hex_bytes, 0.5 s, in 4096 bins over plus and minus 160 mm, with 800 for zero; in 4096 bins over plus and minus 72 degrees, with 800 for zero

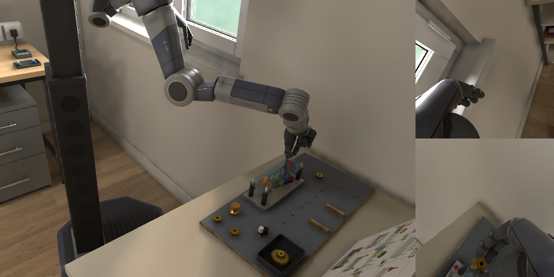R 299 572 879, 0 100 1, 58 0 81, 14, tips 15 32 124, 23 62 125, 6 61 125, -10 42 56, -22 42 51. L -106 419 1399, -17 98 -1, -98 -17 -7, 96, tips 15 12 123, 21 -106 124, 4 -106 125, -13 -107 122, -28 -104 102. Base. Camera 671, 4 53 85, 100 -8 0

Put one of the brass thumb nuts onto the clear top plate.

803802863800800800FF7800800800800800800800800800800800800800800800800800800800800800000800800800800800800800800800800800800800800800800800800
